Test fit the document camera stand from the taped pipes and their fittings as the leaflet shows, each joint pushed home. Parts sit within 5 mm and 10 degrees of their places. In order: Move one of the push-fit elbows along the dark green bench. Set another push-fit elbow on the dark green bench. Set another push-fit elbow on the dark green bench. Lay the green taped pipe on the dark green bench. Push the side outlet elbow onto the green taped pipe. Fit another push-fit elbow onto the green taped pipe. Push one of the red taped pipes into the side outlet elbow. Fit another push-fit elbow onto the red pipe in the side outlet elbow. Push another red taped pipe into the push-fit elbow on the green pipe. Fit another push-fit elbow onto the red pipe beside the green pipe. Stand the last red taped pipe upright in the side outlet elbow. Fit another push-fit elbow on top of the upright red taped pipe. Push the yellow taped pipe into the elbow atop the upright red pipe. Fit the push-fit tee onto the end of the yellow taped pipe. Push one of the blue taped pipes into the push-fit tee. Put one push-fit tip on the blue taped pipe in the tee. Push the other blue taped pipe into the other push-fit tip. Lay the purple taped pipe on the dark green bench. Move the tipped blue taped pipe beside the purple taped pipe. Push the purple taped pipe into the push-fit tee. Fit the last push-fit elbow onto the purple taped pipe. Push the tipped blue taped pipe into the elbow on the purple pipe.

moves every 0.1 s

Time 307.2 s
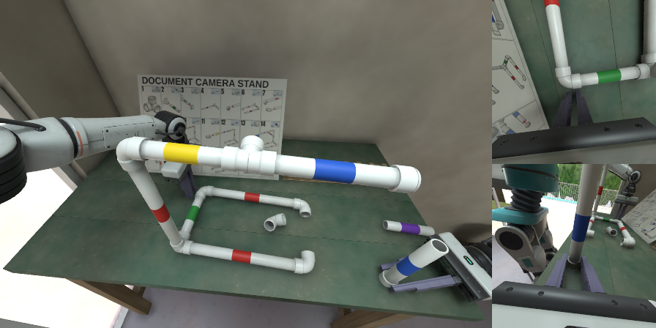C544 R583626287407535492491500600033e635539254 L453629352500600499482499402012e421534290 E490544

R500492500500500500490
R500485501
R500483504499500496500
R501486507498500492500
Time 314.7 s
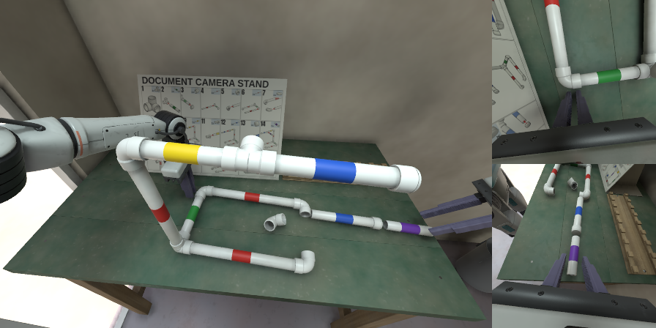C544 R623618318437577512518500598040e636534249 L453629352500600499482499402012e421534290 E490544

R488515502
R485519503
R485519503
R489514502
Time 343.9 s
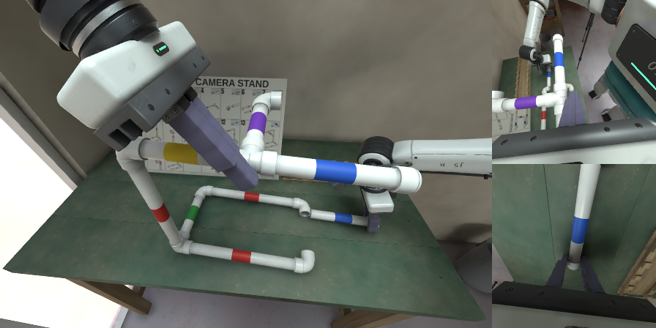C544 R591627323534594493519500598032e620531284 L501543291556583491484500401000e395500268 E490544

L499482492
L499479494499496501500
R500499500 L500479499498492503540
R501494500 L500483501497489504540
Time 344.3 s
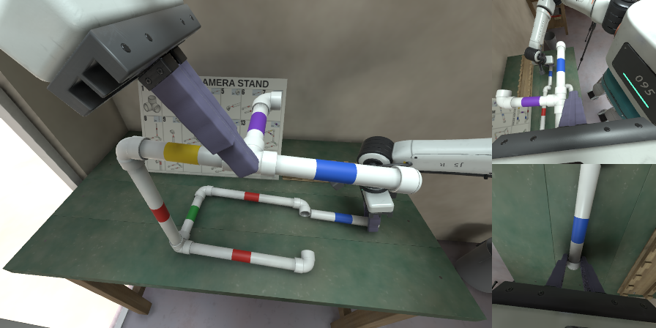C544 R591627323534594493519500598032e620531284 L500534289554584494492498400000e396495266 E490544

R502487500 L500487502496485505540e509479491
R501477500 L500490502495483506540e511477490
R498469500499503501500 L500491501495483506540
R489467504498508503500 L500491502496483506540
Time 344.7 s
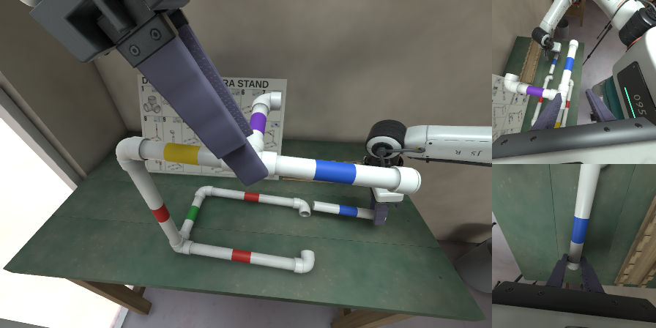C544 R591618324533594493520500598032e621528282 L500530290548588500515492401062e400486262 E490544

R479467507498513504500 L500492502496483506526
R472468509497516505500 L499494502496483506500
R469470510496517505500 L499496501495483506500
R467470511497517506500 L500497501495483506500
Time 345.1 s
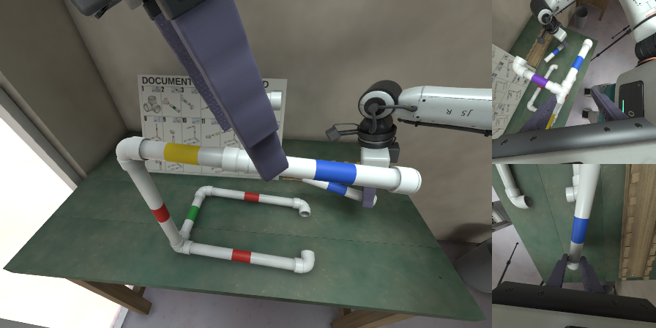C544 R578602328522596480545508589032e616524288 L500527290537593506545488411088e406479258 E490544

R467470511497517506500 L499499501496483506500
R467469511497518506500 L499499501496483506500
R467469511497518506500 L499500501496483506500e518486492
R467470512497517506500e483488511 L500501501496484506500
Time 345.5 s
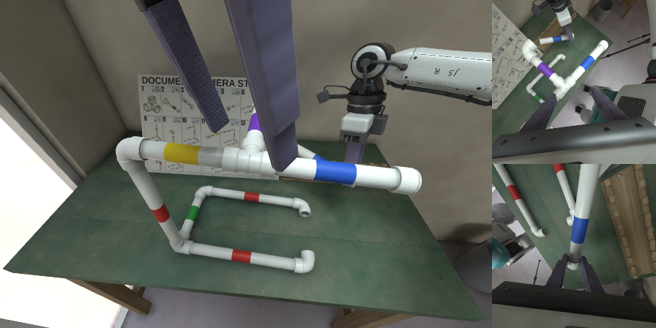C544 R563588333506596472566517573032e609520294 L500527291526596508567488427088e413473255 E490544

R467470512497517506500e483488510 L500503500496484506500
R467469512497517506500e483490510 L499505500496483506500
R467469512497517506500e484491508 L499506500496483506500
R467469512497518506500 L499507500495483506500
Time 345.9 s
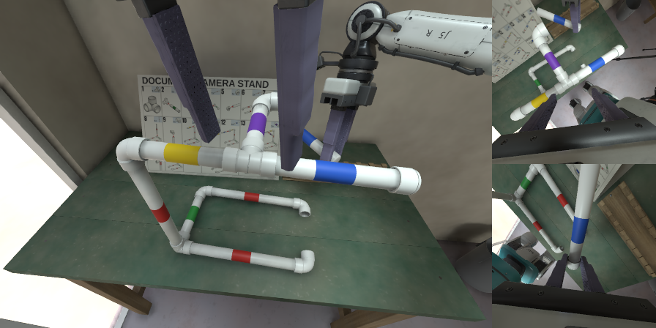C544 R549574338489594468581527552032e601515299 L499529291515599507585491448088e421468253 E490544

R467469512497518506500 L499509500495483506500
R467469513497517506500 L500510500496483506500
R467469513497517506500 L499510499496484506500
R467469513498518506500 L499512500496485505500
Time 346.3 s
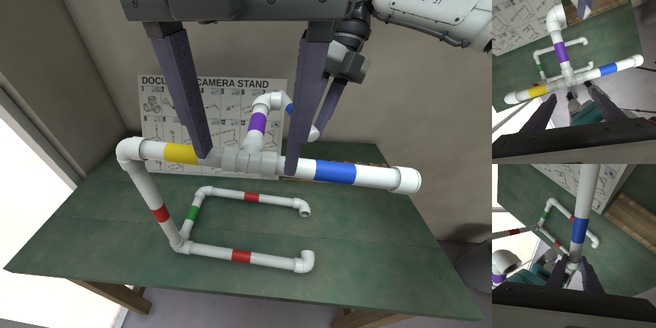C544 R534560344472591468589537527032e593512302 L499534291505600503596496472088e429467253 E490544

R467469514498518506500 L500515500497488504500
R467468514497517507500 L500519499498492503500
R467469513497517507500 L500522499499495502500e506500501
R468470513497517506500 L499520500
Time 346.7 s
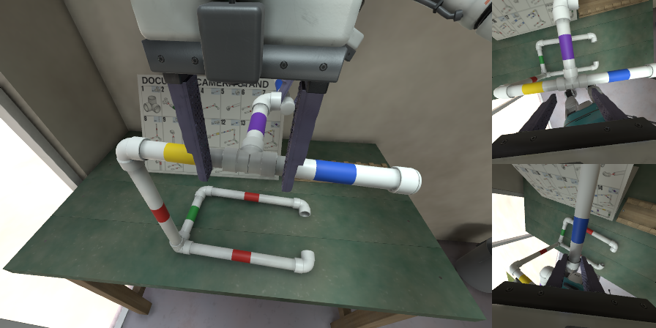C544 R519546350456586474589546501032e585508304 L499542291500600500599500484088e433467254 E490544

R470472510498515505500 L500515500
R479482499499510503500 L500508501
R489492490500505502500
R496496492500502502500
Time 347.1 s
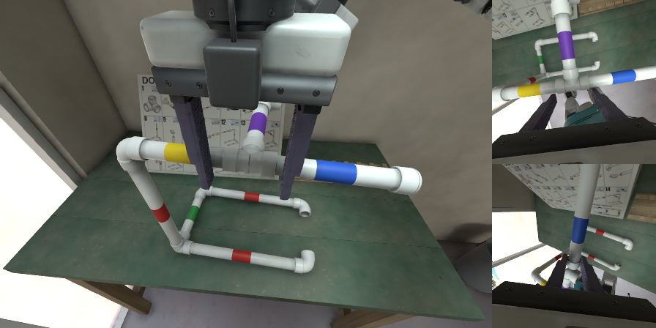C544 R511539349449583479586550488032e584505303 L499545291500600500599500483088e434467255 E490544

R499499497
hold
hold
hold
hold
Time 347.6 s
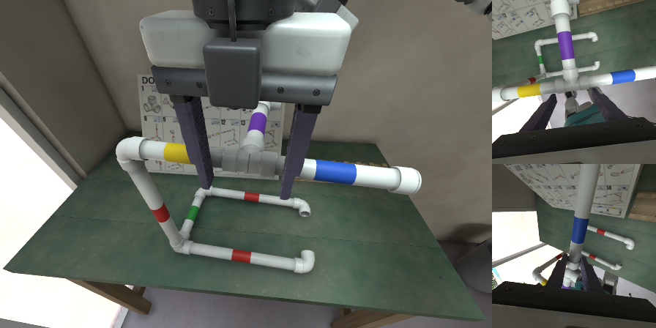C544 R511540349448583478586550488032e585505303 L499545291500600500599500483088e434467255 E490544

hold
R500500498 L500500501
R500500495499500500500 L501500503
R500500493 L501501504
R499500491e505495497 L501501505
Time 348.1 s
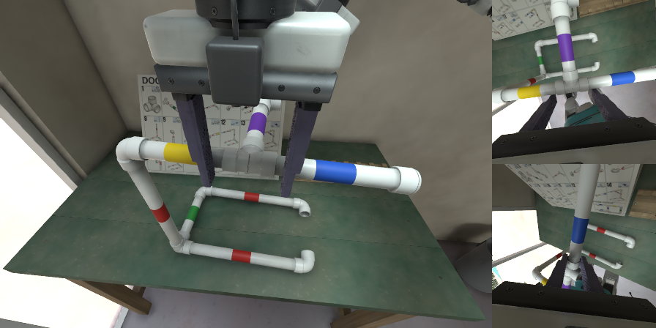C544 R511540347448583478586550487032e586505303 L499545292500600500599500483088e434468256 E490544

R499499492499500500500 L501500505500499500500
R499499493 L500499504
R499500492 L500499505
R499500491 L501499506
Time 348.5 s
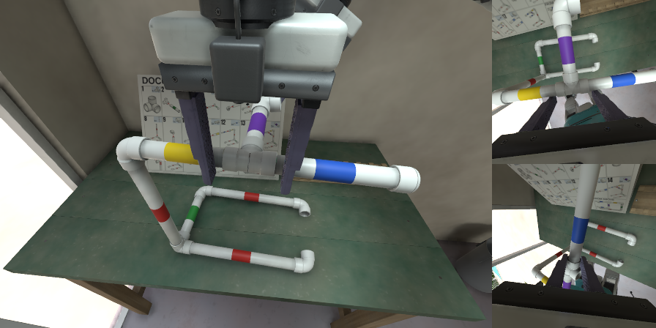C544 R511540344448583478586550487032e589504301 L500545293500600499599500484088e435468257 E490544

R498500490 L501499507501500500500
R497500487 L501499509
R497500486 L502499511
R496500486
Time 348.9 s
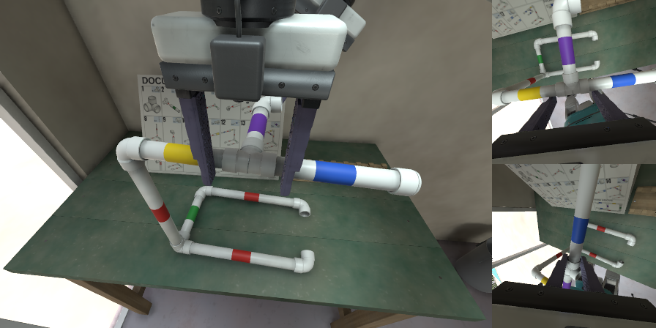C544 R511539344448583481585550486032e591504300 L499546292499600497599500483088e435469258 E490544

hold
R495501487 L502498513
hold
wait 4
R495501489 L502499511
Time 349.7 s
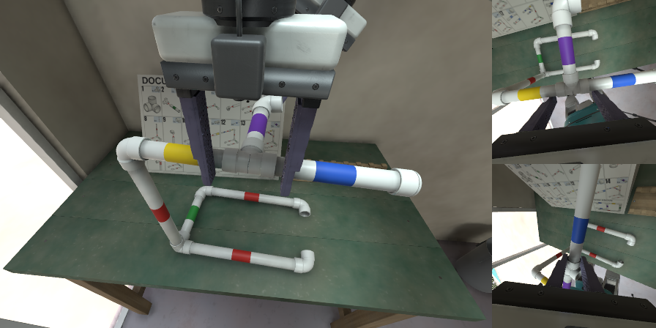C544 R511539344448583481585550486032e591504300 L499546292499600496598500483088e435469258 E490544

R496500493 L502499509
R498500499 L501499504
R501500505 L500499499
R503499509 L499500495
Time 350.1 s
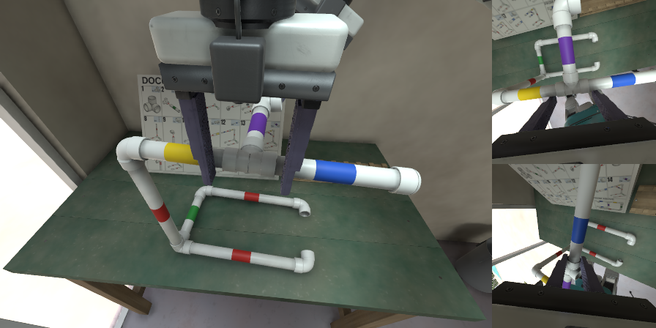C544 R511539345448583477586550487032e588504301 L499545292500600499599500484088e434468257 E490544

R503499510 L499498494
R505500506502498499500 L499489495
R508501503504496497500 L500479497
R514501502506492495500 L500471501499500497500
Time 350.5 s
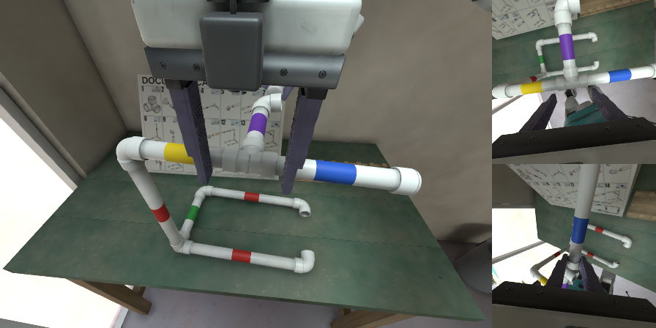C544 R514539347451584477587549491032e586504302 L499541290500600500599500484088e433467254 E490544

R521501502508489493500 L500469505499500492464
R523502503509488492500 L500475512498501487500e479504501
R524502504509487492500 L500482516497501484500
R525502504509486492500 L500486518497501483500
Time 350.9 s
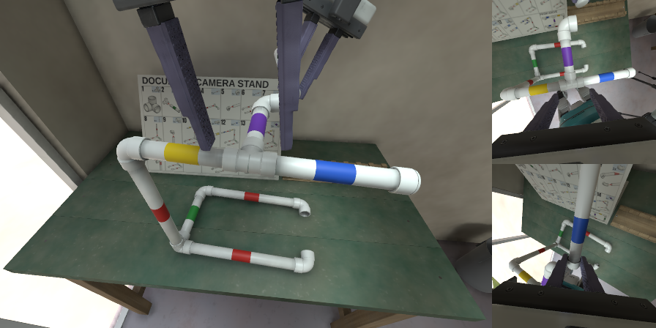C544 R524540349464591481591538513032e586502301 L499529295518598497597482483067e425469255 E490544

R525502503509486492500 L500486518498501482500
R524502502509486491500 L501487518498500482500
R524501501508487491500 L501490518498500482500
R523501499507487491500 L500495518498501482500
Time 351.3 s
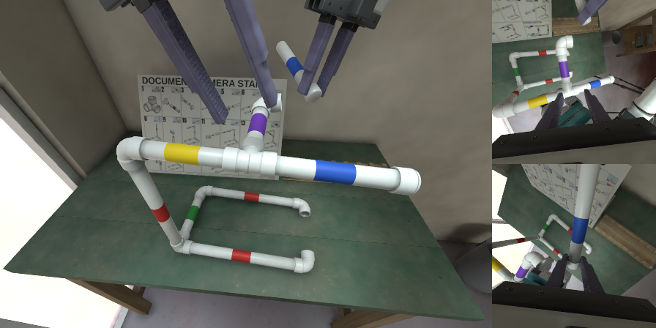C544 R534541350480597488590523537032e588500299 L500524303544589493588455483052e413476260 E490544

R523502497507486491500 L500499518497501482500
R521501495506485491500 L500503517497501482500
R521501493505485491500 L499508518498501482500
R520501492505486490500e510491489 L499512518498501482500
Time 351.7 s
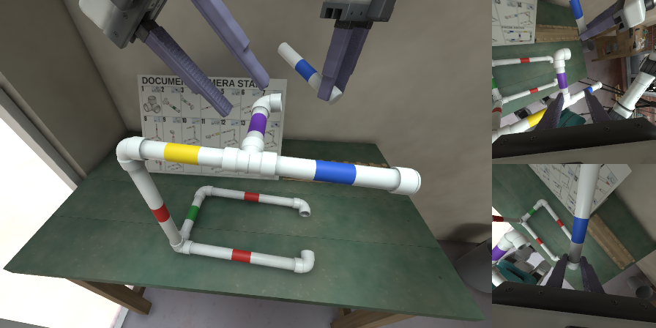C544 R544542348496600494581506558032e592498296 L499525311567573489572432484052e402489266 E490544

R520500492505486490500e509486486 L499514517497501482500
R520500491505486490500e510487485 L499515517497501483500
R519500489504486490500e510488485 L498515518498500483500
R518500486503486490500e510491486 L498513518498500482500
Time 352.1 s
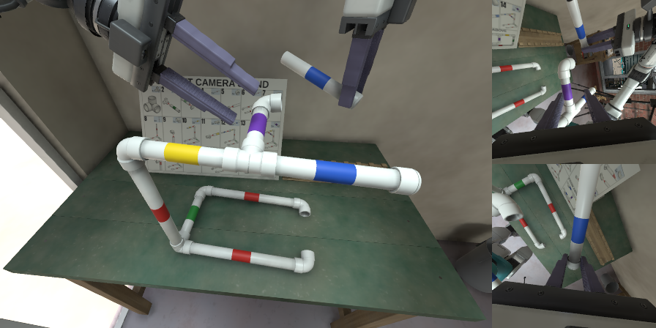C544 R553542343512599503566489574032e597492290 L499532319584552485551415487052e395505271 E490544

R516500484502486490500e511495488 L498511518497501482500
R515500482501486490500e510495488 L498510518497501482500
R515500481501486489500e508490485 L498509518498501482500
R515500479501486489500e508491485 L496508518498500482500
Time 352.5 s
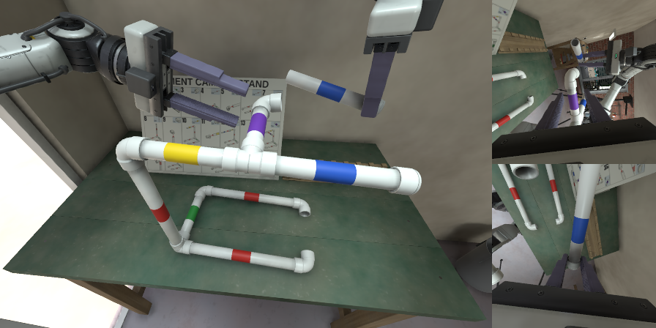C544 R560542335527596510545478586032e601489284 L498536327595526482525404490052e393522276 E490544

R514499479500486489500e509496488 L496507518497500482500
R512499480500487489500e507497490 L497507518497501482500
R508500483500488490500 L498506518498501483500
R499500490500492494500 L501504514498501485500
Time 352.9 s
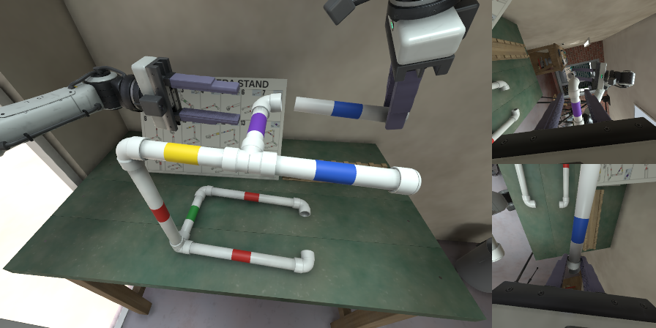C544 R565542327540590518522471593032e604488279 L496539335598499480498400494052e398537280 E490544

R490500496500496497500 L505503510498500488500
R491500499 L511501505499500493500
L514499500
L511498498
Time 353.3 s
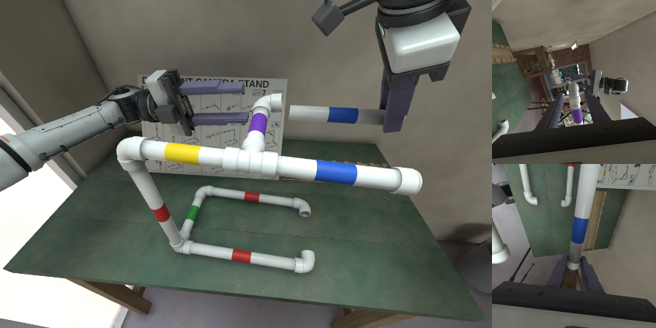C544 R563542326542589520518470594032e602486280 L500540338597487480486401495052e404544283 E490544

hold
hold
hold
hold
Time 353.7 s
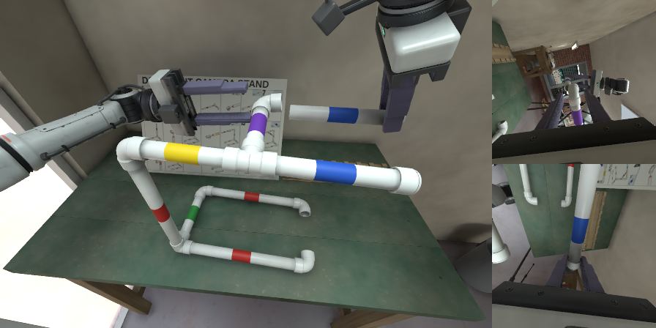C544 R563542326542589520518470594032e602486280 L501539338597487480486401495052e404544283 E490544

hold
hold
L511500498499499499500
L523499496498498499500
L529497495e506499503
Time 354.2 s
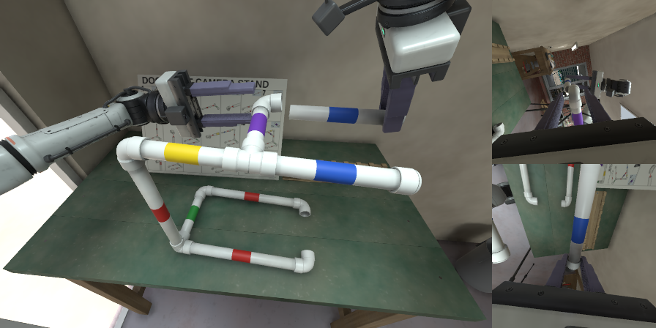C544 R563542326542589520518470594032e602486280 L506539337597486482486401497052e405544283 E490544

L529496495e509496505
L521497496
L512498498
hold
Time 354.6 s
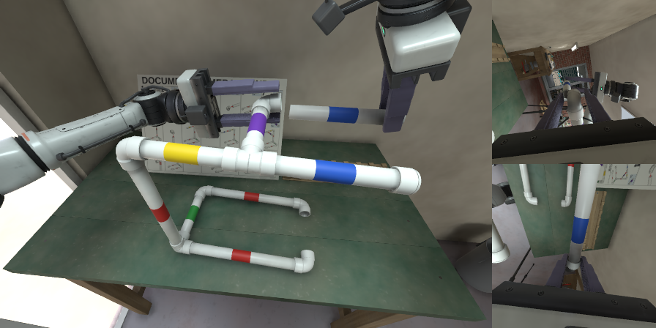C544 R563542326542589520518470594032e602486280 L516538335597486482486401497052e408543285 E490544

hold
L500500500500499500460
L500500500500500500460
L500500500500500499460
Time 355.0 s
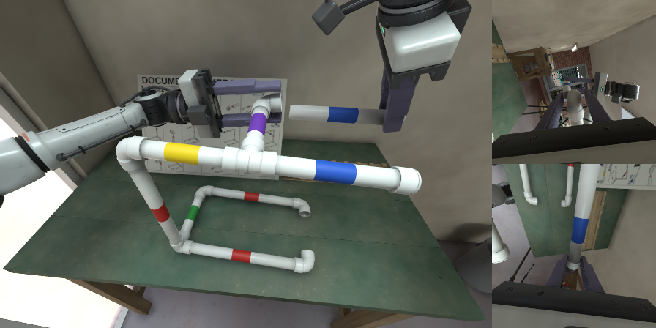C544 R563542326542589520518470594032e602486280 L516538335597486482485401497051e408543285 E490544

L500500500500500500460
L500500500500500500467
hold
hold
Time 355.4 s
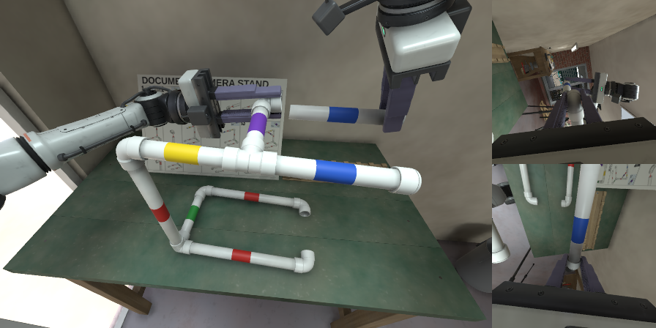C544 R563542326542589520518470594032e602486280 L516538335597486482485401497032e408544285 E490544

hold
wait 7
L500500500499500501500
L500501500
R500500501 L499502500499499503500
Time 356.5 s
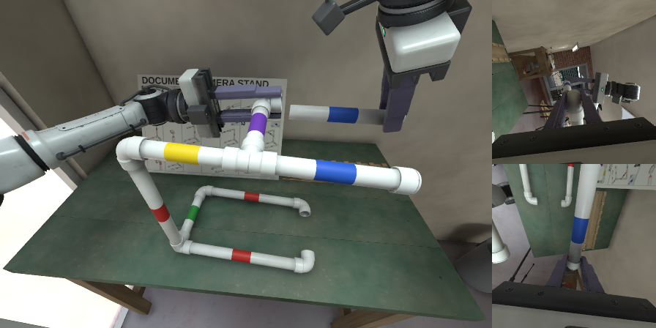C544 R563542326542589520518470594032e602486280 L516538335598487482486401497032e408543285 E490544

R499500501500500501500 L499504501499499504500
R498500502500499501500 L499504501499499504500
R498499503 L499504501498500504500
R498499504500499501500 L499504501498500505500
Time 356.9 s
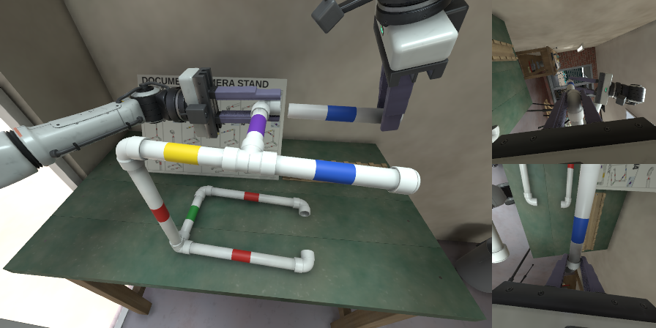C544 R562542327541589520518471594032e602486280 L516540335598493484493400500032e407541285 E490544

R498500504500498501500 L499504501499500506500
R498500504500498501500 L500503501500500505500
R498500503500499501500 L500502501499500503500
R498500503500499501500
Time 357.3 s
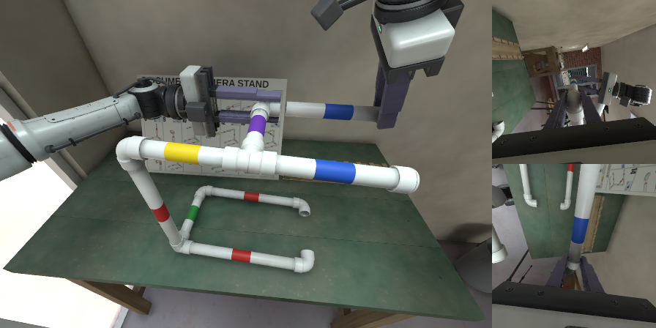C544 R561542329539590521516471594032e602487281 L516541336599498484498400500032e406538285 E490544

R499500502500499501500 L500501500500500501500
hold
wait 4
L500500500
hold
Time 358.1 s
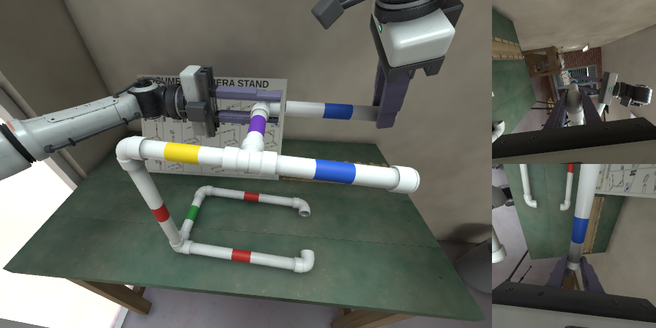C544 R561542329538590521515471595032e602487281 L516541336599498484498400500032e406538285 E490544

hold
R497499501
R494499501
R491500501
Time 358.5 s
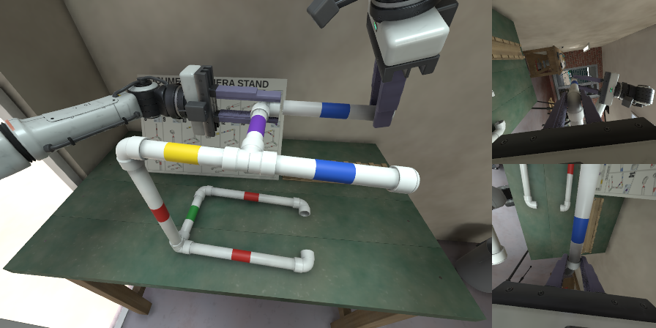C544 R559542329538590521515471595032e601487281 L516541336599499484499400500032e406538285 E490544

R490500501500499500500
R490500501
R490500501500500500500
R491500502
